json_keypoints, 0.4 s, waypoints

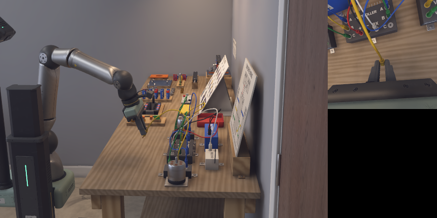R -88 -458 117, 13 -31 -94, -98 11 -18, 11. Base. Camera -1801 -705 670, 96 9 -26, 9 -100 -2
{"arm": {"points": [-104.3, -420.9, 230.1, -72.8, -460.1, 120.0, -103.4, -456.6, 114.5]}, "base": [0.0, 0.0, 0.000]}

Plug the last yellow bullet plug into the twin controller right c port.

{"arm": {"points": [-144.3, -422.9, 189.6, -120.4, -496.5, 97.3, -140.7, -498.9, 96.2]}, "base": [-0.2, 0.1, 0.000]}
